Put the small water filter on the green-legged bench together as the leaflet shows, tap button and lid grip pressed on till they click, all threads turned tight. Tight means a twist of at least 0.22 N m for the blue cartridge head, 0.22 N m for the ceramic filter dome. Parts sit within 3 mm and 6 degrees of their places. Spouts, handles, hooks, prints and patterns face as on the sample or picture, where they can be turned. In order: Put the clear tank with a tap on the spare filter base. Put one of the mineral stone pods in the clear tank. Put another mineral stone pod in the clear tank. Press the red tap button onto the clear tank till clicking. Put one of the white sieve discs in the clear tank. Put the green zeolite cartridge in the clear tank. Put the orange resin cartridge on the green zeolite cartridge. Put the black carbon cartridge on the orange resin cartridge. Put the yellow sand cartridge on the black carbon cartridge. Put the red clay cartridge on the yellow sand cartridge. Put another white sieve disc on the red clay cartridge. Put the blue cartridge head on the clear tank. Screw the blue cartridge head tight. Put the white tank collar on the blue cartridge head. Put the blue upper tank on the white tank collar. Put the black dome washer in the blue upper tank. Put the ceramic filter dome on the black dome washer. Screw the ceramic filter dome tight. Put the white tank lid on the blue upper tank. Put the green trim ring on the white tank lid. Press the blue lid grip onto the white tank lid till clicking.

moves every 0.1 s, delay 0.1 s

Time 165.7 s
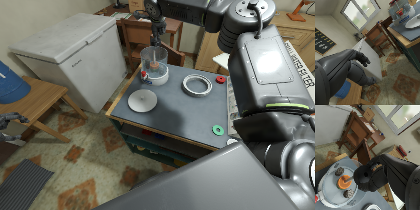C553 R501572404500600499509501600046t513509605i520568605m506568605r492535547l482535543e555528328 L386591293501595531496531405040t513487604i520434605m505435605r492466556l482468550e385552183 E478554

hold
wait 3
R502499499
hold
R502501499
R503504499
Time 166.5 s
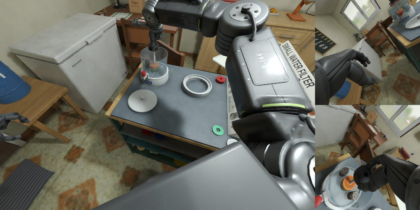C553 R500576404500600499507501600046t513509605i520568605m506568605r492535547l482535543e555529329 L386591293501595531496531405040t513487604i520434605m505435605r492466556l482468550e384552183 E478554

R503506499
R503506500
R502506499
R502506499
R502506499
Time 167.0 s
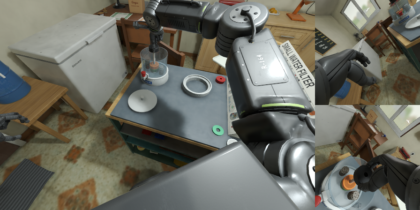C553 R501578404500600499507501600046t513509605i520568605m506568605r492535547l482535543e556530329 L386591293501595531496531405040t513487604i520434605m505435605r492466556l482468550e384552183 E478554

R502507499500499500500
hold
R501503499
hold
hold
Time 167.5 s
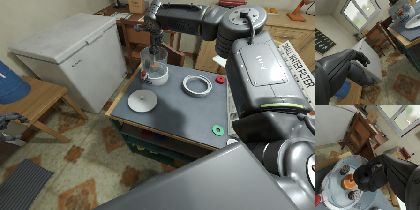C553 R501581404500600499506501600046t513509605i520568605m506568605r492535547l482535543e556531329 L386591293501595531496531405040t513487604i520434605m505435605r492466556l482468550e384552183 E478554

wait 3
R502499499
hold
hold
R502501500
R502508500
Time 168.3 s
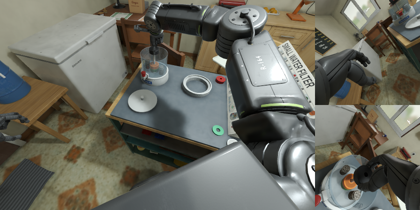C553 R501581404500600499506501600046t513509605i520568605m506568605r492535547l482535543e556531329 L386591293501595531496531405040t513487604i520434605m505435605r492466556l482468550e384552183 E478554

R502516499
R502522499
R502525499
R502526499
R502525499
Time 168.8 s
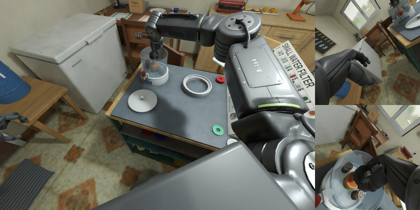C553 R501589404500600499506501600046t513509605i520568605m506568605r492535547l482535543e556534330 L386591293501595531496531405040t513487604i520434605m505435605r492466556l482468550e384552183 E478554

R502524499e496510502
R501520500e496509501
R501513499e495504501
R501506499e498503500
hold
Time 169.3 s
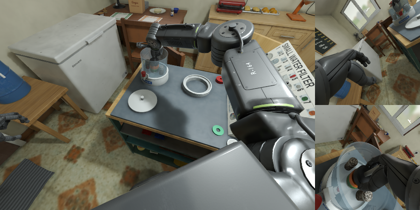C553 R501598404500600499506501600046t513509605i520568605m506568605r492535547l482535543e556538330 L386591293501595531496531405040t513487604i520434605m505435605r492466556l482468550e385552183 E478554

hold
hold
Rt500515498i499492499m500493499
Rt501500500i500499500m500499500
R502500500t500499500i500501500m500501500
Rt500499500i500502500m500502500
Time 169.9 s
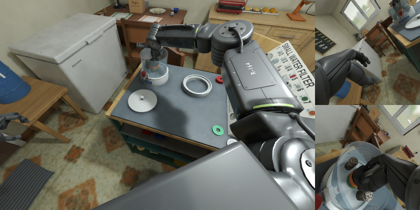C553 R501598404500600499506501600048t514507605i520569605m505568605r492535547l482535543e556539330 L386591293501595531496531405040t513487604i520434605m505435605r492466556l482468550e384552183 E478554

Rt500499500i500502500m500502500
R501499499t500498500i500503500m500503500
Rt500493500i500508500m500508500r500499502l500500501
Rt499490500i500511500m500511500r500499505l501498503
Rt499492500l500498504
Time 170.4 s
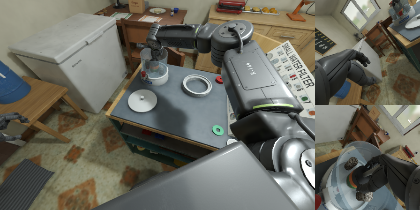C553 R501598404500600499506501600064t513500605i520578606m506577605r492534549l482534544e555539331 L386591293501595531496531405040t513487604i520434605m505435605r492466556l482468550e384552183 E478554

Rt499496500l500499502
Rr500500502l500500501
Rt500501500l500500501
Rr500500502
Rl500500501
R501492499r500500502l501500501
R501480499l501500502
R503464499
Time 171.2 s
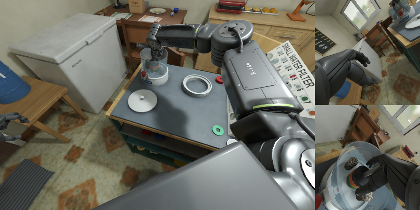C553 R501598404500600499506501600071t512497605i520582605m506581605r492534555l482533548e555538330 L386591293501595531496531405040t513487604i520434605m505435605r492466556l482468550e384552183 E478554

R506449499
R520444500500501500500e514476494
R541450500500503500500e528476492
R560460501500504500500e541481489
R571467501500505500500
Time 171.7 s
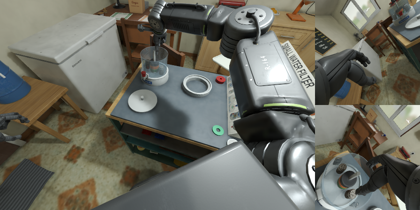C553 R507578405500600500508500600071t512497605i520582605m506581605r492534555l482533550e561530328 L386591293501595531496531405040t513487604i520434605m505435605r492466556l482468550e385552183 E478554

R575470501500505500500
R575472501500504500500
R574472501500504500500
R574472502500504499500e534496483
R574472502500505499500e529496484
